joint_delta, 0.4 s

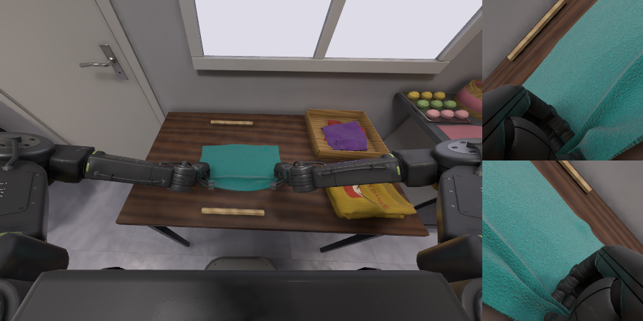R joints 81 48 -120 123 21 -61 95, 444 -146 774, 1 0 -100, 99 14 1, 10, tips 13 29 104, 17 50 105, 3 52 105, -11 47 103, -23 48 92. L joints 83 46 -122 123 21 -61 97, 445 141 774, 1 0 -100, -99 14 -1, 9, tips 14 -28 104, 18 -49 106, 3 -49 105, -11 -44 102, -23 -45 92. Torso joints 677. Base. Head 0 54. Camera 125 0 1338, 59 0 -81, 0 -100 0

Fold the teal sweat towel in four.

R498499499499499501501490t502519493i500489496m500494498r500498499l500499500 L498501499500498501500491t501479493i499514495m500509497r500503499l500503500 B500500500 E501500
